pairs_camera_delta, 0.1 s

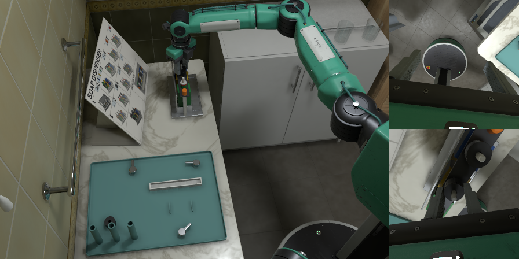R -50 -233 1456, -1 60 80, 67 -59 45, 33. L 142 357 752, 0 61 79, -57 -65 50, 110. Base. Camera 1175, 0 -61 -79

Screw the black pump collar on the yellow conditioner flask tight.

R: position x=-1 y=+0 z=+1 rotation rx=+0.0 ry=+15.3 rz=+19.8 grip=-11 | L: position x=+0 y=+0 z=+0 rotation rx=-0.1 ry=+0.0 rz=+0.0 | base forward=+0 left=+0 turn_left=+0.0
